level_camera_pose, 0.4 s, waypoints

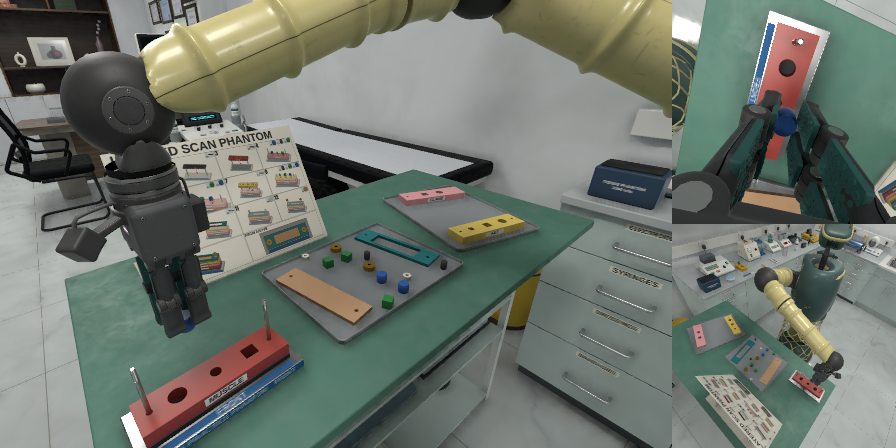R -189 269 324, 1 100 1, -69 0 72, 18. Camera 431, -1 44 90, 100 2 0
R453567331501600501431500572018

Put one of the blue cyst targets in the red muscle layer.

R448579325499600501431499572000
